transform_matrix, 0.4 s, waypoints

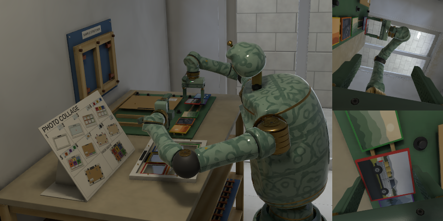R 394 -509 69, 1 4 -100, 97 -26 0, 79. L 495 -111 185, -25 -97 -1, -1 0 100, 86. Base. Camera 384 1579 791, 7 -94 -35, -100 -5 -6
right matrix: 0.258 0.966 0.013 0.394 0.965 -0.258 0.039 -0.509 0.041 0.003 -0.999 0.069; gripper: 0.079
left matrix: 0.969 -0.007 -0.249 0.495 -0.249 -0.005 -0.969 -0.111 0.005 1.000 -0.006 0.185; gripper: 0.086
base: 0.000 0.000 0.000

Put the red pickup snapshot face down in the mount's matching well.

right matrix: 0.229 0.966 0.120 0.420 0.858 -0.258 0.444 -0.408 0.460 0.002 -0.888 0.123; gripper: 0.073
left matrix: 0.966 -0.007 -0.257 0.495 -0.257 -0.005 -0.966 -0.110 0.005 1.000 -0.006 0.184
